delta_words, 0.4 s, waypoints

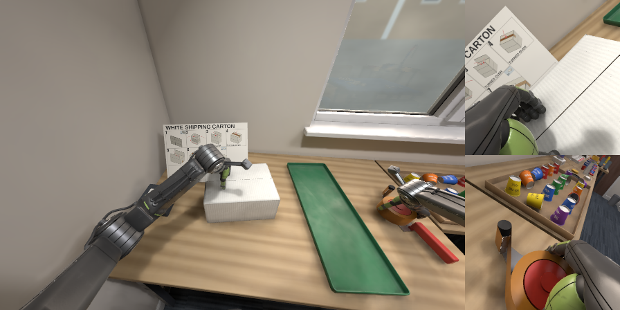R 686 581 379, 0 97 24, 100 -1 2, 96, tips 17 -11 122, 22 111 122, 4 105 125, -13 102 122, -28 101 104. L -29 465 435, 1 100 1, -15 1 -99, 57, tips 15 -12 124, 21 -85 125, 4 -83 125, -12 -86 122, -28 -88 109. Base. Head -5 38. Camera 617, 0 61 79, 100 0 0

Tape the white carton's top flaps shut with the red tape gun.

R right 2 down 4 near 4 tipnear 1 tipleft 1 close 5t498528503i499472507m500489501r500495501l500500500 L left 1 down 19 near 4 tipnear 1 tipleft 1 open 3t500502500i500500500m500498501r500500500 B500500500 E500500
